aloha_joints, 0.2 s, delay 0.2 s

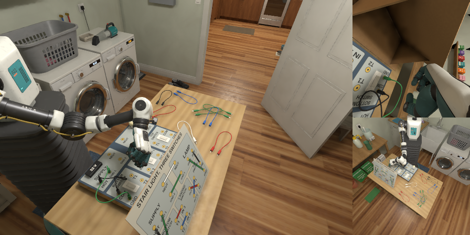R joints 44 -9 58 -64 -109 22, 503 -292 185, -62 -42 -66, 60 -79 -7, 9, tips 18 30 106, 18 65 107, 7 44 74, -10 40 66, -21 39 59. Torso joints 446. Base. Camera 617 -744 830, 9 73 -67, 99 -10 3
[0.773, -0.162, 1.016, -1.122, -1.900, 0.387, 0.10, 0.018, 0.030, 0.106, 0.018, 0.065, 0.107, 0.007, 0.044, 0.074, -0.010, 0.040, 0.066, -0.021, 0.039, 0.059, 0.446, 0.000, 0.000, 0.000]

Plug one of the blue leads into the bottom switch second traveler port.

[0.682, -0.218, 1.198, -0.909, -1.919, 0.318, 0.10, 0.018, 0.030, 0.106, 0.017, 0.065, 0.108, 0.007, 0.044, 0.075, -0.010, 0.040, 0.065, -0.021, 0.039, 0.059, 0.445, 0.000, 0.000, 0.000]
